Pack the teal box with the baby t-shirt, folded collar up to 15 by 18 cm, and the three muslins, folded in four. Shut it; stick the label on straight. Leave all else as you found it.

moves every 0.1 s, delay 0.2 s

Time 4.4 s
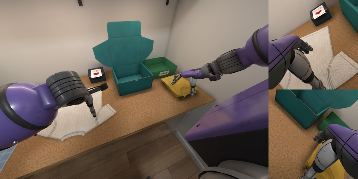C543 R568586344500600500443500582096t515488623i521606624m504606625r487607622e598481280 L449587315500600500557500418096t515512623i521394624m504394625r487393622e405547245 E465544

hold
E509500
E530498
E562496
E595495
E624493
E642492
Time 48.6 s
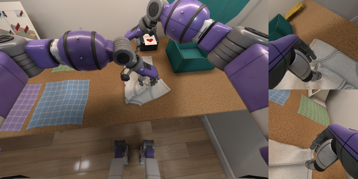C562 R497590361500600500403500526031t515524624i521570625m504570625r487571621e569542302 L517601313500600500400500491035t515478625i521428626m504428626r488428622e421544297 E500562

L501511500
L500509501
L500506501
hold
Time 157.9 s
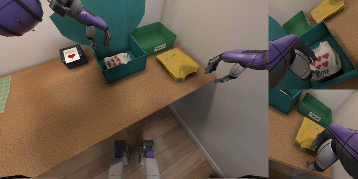C562 R580573306500600500467500594033t515523624i521571625m504572625r487572622e626518219 L463568343488599493416486448028t515475624i521432625m504432625r487431621e398532284 E500562

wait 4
L499501500
hold
hold
hold
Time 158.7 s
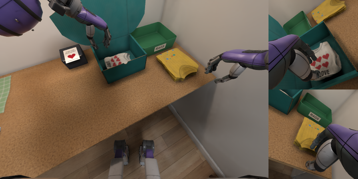C562 R580573306500600500467500594033t515523624i521571625m504572625r487572622e626518219 L463568344488599493416486447028t515475624i521432625m504432625r487431621e398532284 E500562

hold
B500501500
B498503501
B497506502
B496508503
B495510503
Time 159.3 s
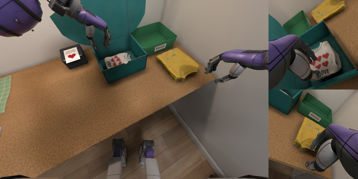C562 R580574306500600500467500594033t515523624i521571625m504572625r487572622e626518218 L463568343488599493416486447028t515475624i521432625m504432625r487431621e398532284 E500562

B494511504
B493513505
B491515506
B490517506
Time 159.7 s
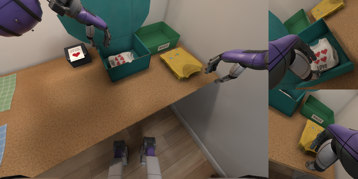C562 R580573306500600500467500594033t515523624i521571625m504572625r487572622e627518219 L463568344488599493416486447028t515475624i521432625m504432625r487431621e398532284 E500562

B490518506
B489520507
B488522508
B486524509
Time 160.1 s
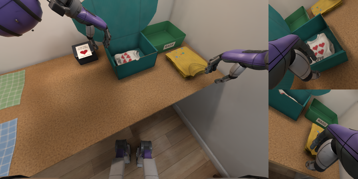C562 R580573306500600500467500594033t515523624i521571625m504572625r487572622e627518219 L463568344488599493416486447028t515475624i521432625m504432625r487431621e399532284 E500562

B486525509
B485526510
B484528510
L500500500 B484529511
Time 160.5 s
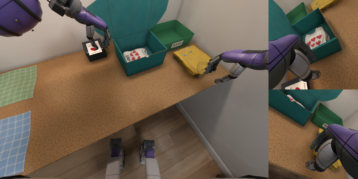C562 R580573306500600500467500594033t515523624i521571625m504572625r487572622e628518219 L463568344488599493416486447028t515475624i521432625m504432625r487431621e399532285 E500562

B483531511
B482532512
B481533512
B480534513
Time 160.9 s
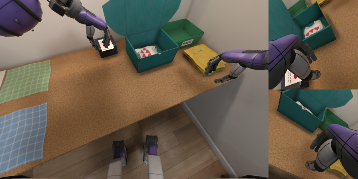C562 R580573306500600500467500594033t515523624i521571625m504572625r487572622e628518219 L463568344488599493416486447028t515475624i521432625m504432625r487431621e399532285 E500562

B480535513
B480537513
B479538514
B478538514
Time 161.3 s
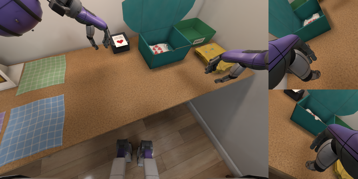C562 R580574306500600500467500594033t515523624i521571625m504572625r487572622e628518219 L463568344488599493416486447028t515475624i521432625m504432625r487431621e400532285 E500562

B478539514
B478539514
B477539515
B477540515
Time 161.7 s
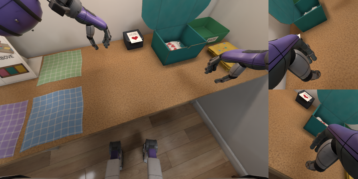C562 R580573306500600500467500594033t515523624i521571625m504572625r487572622e628518219 L463568344488599493416486447028t515475624i521432625m504432625r487431621e400532285 E500562

B477541515
B477542515
B476542515
B476542515
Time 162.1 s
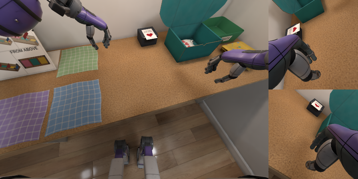C562 R580573306500600500467500594033t515523624i521571625m504572625r487572622e628518219 L463568344489599493416487447028t515475624i521432625m504432625r487431621e400532285 E500562

B476542515
B476542516
B476542516
B476542515
